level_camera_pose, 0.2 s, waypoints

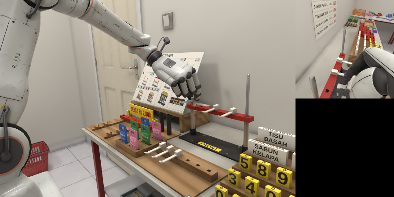R 163 187 801, 41 88 24, 55 -3 -83, 0, tips 21 51 176, 23 81 178, 9 64 89, -15 61 79, -31 59 72. Base. Camera 376, -1 22 97, 100 7 0
R541547450541588524555497417000t500500500i500500500m500500500r500500500l500500500 B500500500

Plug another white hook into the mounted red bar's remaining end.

R546548454542587525555497417000t502515495i502485495l501500500
